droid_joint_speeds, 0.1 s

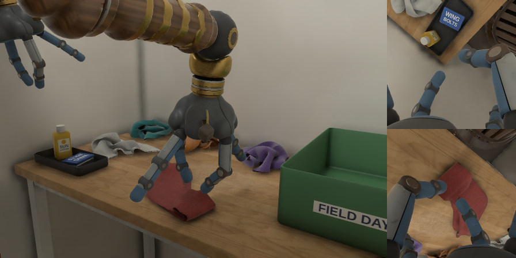R joints 11 -26 -10 109 4 -81 -78, 343 -171 79, 4 14 -99, 24 96 15, 30, tips 0 -25 179, 146 0 157, 0 25 179, -143 0 160. L joints -3 -39 11 139 9 -86 75, 319 300 257, 26 0 -97, -17 -98 -4, 41, tips 0 30 179, 146 0 158, 0 -30 179, -144 0 160. Torso joints 691. Base. Camera -181 -481 339, 83 50 -25, 52 -86 0

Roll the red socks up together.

[0.04, 0.00, 0.03, -0.11, 0.10, 0.13, 0.00, 0.83, 0.000, 0.000, 0.000, 0.000, 0.000, 0.000, 0.000, 0.000, 0.000, 0.000, 0.000, 0.000, 0.00, 0.00, 0.00, 0.00, 0.00, 0.00, 0.00, 0.79, 0.000, 0.000, 0.000, 0.000, 0.000, 0.000, 0.000, 0.000, 0.000, 0.000, 0.000, 0.000, 0.000, 0.000, 0.000, 0.00]
